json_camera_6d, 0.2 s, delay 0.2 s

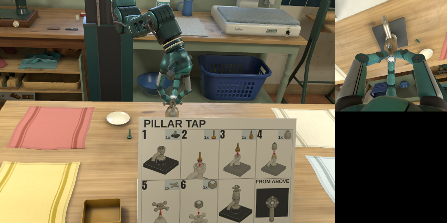R 18 -46 978, -7 83 55, -75 -40 52, 20, tips 0 -18 152, 15 9 152, -16 9 152. Base. Camera 716, 7 -83 -55
{"arm": {"position": [0.018, -0.046, 0.978], "rotation": [-0.658, 0.379, -0.651, -0.750, -0.405, 0.523], "gripper": 0.020, "thumb": [0.000, -0.018, 0.152], "index": [0.015, 0.009, 0.152], "middle": [-0.016, 0.009, 0.152]}, "base": [0.000, 0.000, 0.000]}

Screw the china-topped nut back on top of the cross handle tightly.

{"arm": {"position": [0.018, -0.047, 0.978], "rotation": [0.016, 0.558, -0.830, -0.997, -0.052, -0.054], "gripper": 0.026, "thumb": [0.000, -0.021, 0.152], "index": [0.019, 0.011, 0.153], "middle": [-0.018, 0.010, 0.152]}, "base": [0.000, 0.000, 0.000]}
